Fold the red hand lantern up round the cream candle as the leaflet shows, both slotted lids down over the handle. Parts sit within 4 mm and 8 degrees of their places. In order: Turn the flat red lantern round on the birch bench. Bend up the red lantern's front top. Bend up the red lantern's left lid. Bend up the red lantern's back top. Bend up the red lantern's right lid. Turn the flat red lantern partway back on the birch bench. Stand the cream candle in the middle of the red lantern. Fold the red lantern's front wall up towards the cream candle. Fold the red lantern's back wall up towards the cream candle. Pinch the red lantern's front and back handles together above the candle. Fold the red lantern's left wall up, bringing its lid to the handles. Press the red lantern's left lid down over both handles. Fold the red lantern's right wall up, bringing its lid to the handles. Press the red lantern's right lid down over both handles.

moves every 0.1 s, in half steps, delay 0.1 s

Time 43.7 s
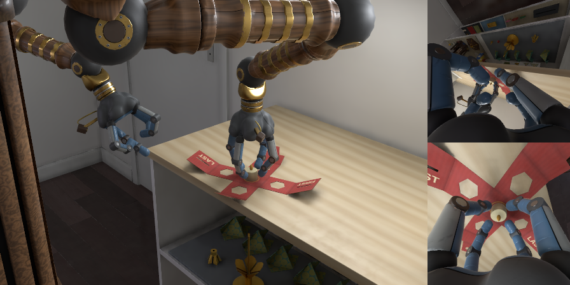C525 R519669576500600501420500560047t500466679i534500679m500533679r467500679e556549492 L447656577554581476426559533015t500500679i534500632m500466632r466500632e317567629

R502466496502500504500e507482487 L587512552497514494500
R507468491507500509500e515490466 L600514559497516492500
R513474487511498515500e521502448 L598512557497516492500
R514480483514496521500e524514434 L591510552497516492500e629434552
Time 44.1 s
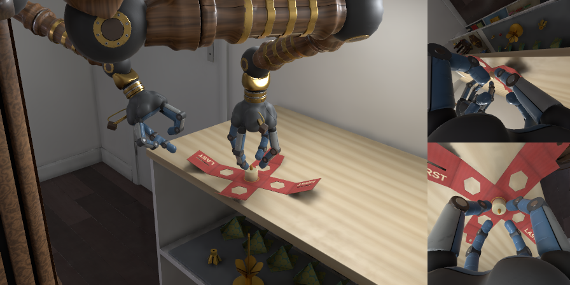C525 R520663576494600505420492559047t500466679i534500679m500534679r467500679e560546485 L468659589554578468433562539015t500500679i534500632m500466632r466500632e343556644

R516484480516496525500e525528421 L585508550497514492500e601468531
R520488478519496528500e522542410 L581508551497512494500e555532509
R520492478521494530500e517558404 L577508549497512494500e534574495
R524496478523494536500e508578395 L585512552497514492500e543590490
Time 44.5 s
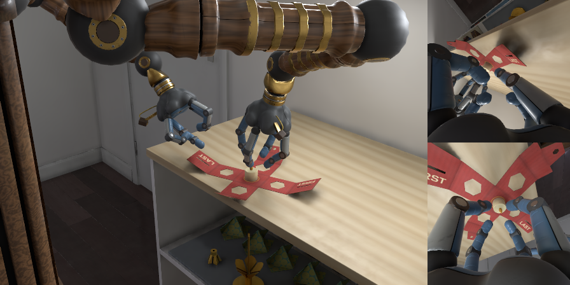C525 R524660572474595518421469553047t500466679i534500679m500534679r467500679e564553465 L487661600553575460440566544015t500500679i534500632m500466632r466500632e359560647

R528500473526494542500e496600392 L598516559497514492500e565592488
R531506471528494544500e481614403 L604520561495516492500e583590484
R530510473528494542500 L604524561495516494500e598582479
R522510478523494534500 L598526557497514494500e606568476
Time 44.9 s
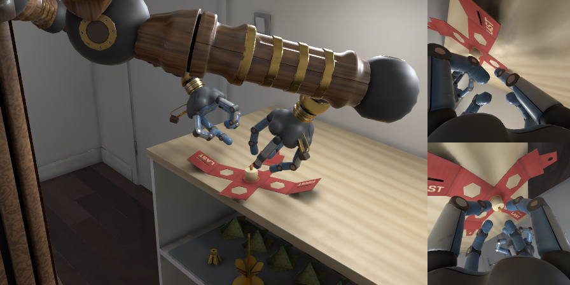C525 R529660567446577533434436540048t500466679i534500679m500534679r467500679e561575444 L509666614551570450449571549015t500500679i534500632m500466632r466500632e375579644

R515510485517496527500 L589526554497512494500e608564470
R509508489510496521500 L571522546497510494500e598548471
R505506491507498515500 L549516532500508496500
R501502494505498508500 L528508518
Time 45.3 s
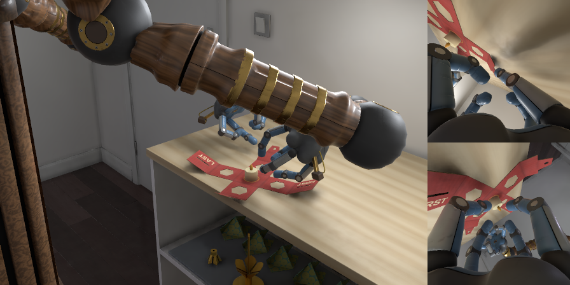C525 R532662565433564539445423532048t500466679i534500679m500534679r467500679e556587439 L525670623548567443456574551015t500500679i534500632m500466632r466500632e395589638

L509502505
R496498498500500500500
hold
hold
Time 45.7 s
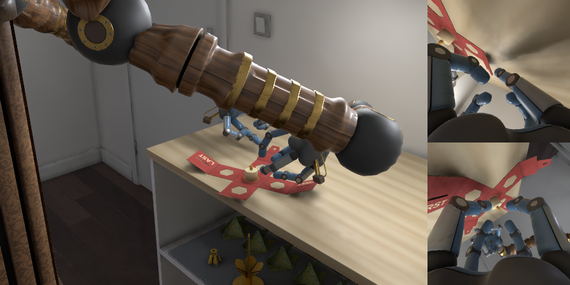C525 R532662565432563539445422531048t500466679i534500679m500534679r467500679e556588439 L527671624548567444456574551015t500500679i534500632m500466632r466500632e397589637

L500498500500500500500
hold
R500500500
hold
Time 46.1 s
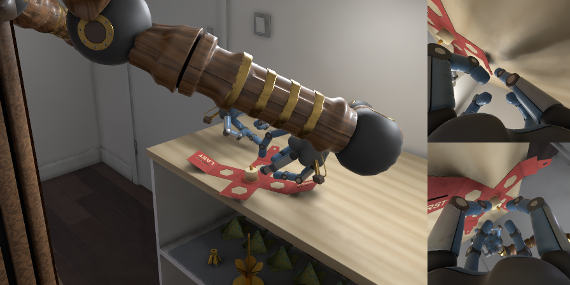C525 R532662565432563539445422531048t500466679i534500679m500534679r467500679e556589440 L527671624548567444456574551015t500500679i534500632m500466632r466500632e397589637

hold
hold
R498498498t500505500i499500501m500500501r500500501
Rt500519500i499501505m500500505r501501505
Rt500543493i498503507m500498508r502502507
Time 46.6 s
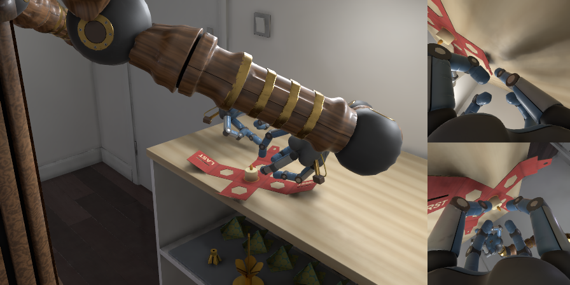C525 R532662565432563539445422531041t500473679i534501682m500534681r466500681e556589440 L527671624548567444456574551015t500500679i534500632m500466632r466500632e397589637

Rt500550485i500504508m499500509r502503508
Rt500541481i497504505m499497505r503502504
Rm499499502r505501501
Rm500496500r503501500
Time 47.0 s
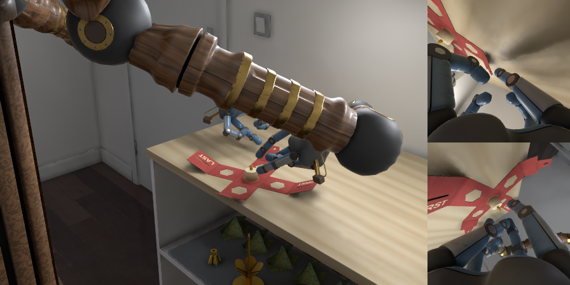C525 R532662565432563539445422531000t500526663i534505690m499535690r468503689e556589440 L527671624548567444456574551015t500500679i534500632m500466632r466500632e397589637

Rt500501499i498500499m500499500r502500499
Rt500494504i494498490m501488489r506499490
Rt500486510i496496468m501492468r508497469
Rt500475516i502495451m501501449r496497452
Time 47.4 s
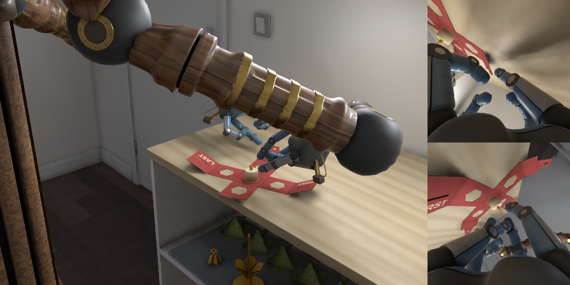C525 R532662565432563539445422531000t500523664i522503677m499529681r480502676e556589440 L527671624548567444456574551015t500500679i534500632m500466632r466500632e397589637

Rt500479514i509497459m501505455r488498460
Rt500484510i511499479m500499470
Rt500495502m500505493
Ri505500496m500503496r496500496
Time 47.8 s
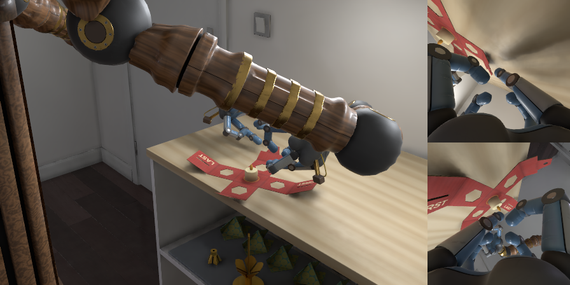C525 R532662565432563539445422531011t500502678i532500636m500533637r468500636e556589440 L527671624548567444456574551015t500500679i534500632m500466632r466500632e397589637

Rt500498501i502500496m500501496r497500496
R492510503 L507506491498500498500
R483528508m500500498r499500499 L518518482496500496500
R473542511 L530522473496500496500
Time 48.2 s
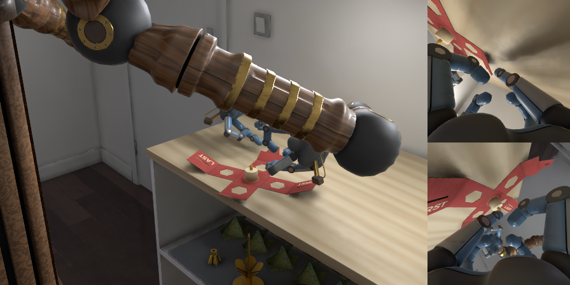C525 R530665566432563539445422531014t500500679i534500632m500534632r466500632e555591441 L529673623549566443457576550015t500500679i534500632m500466632r466500632e399591636

R471550513e489524531 L535518471498500496500
R477546512500500498500e491518529 L533512471
R484534505 L528504473
R492522501 L516500482
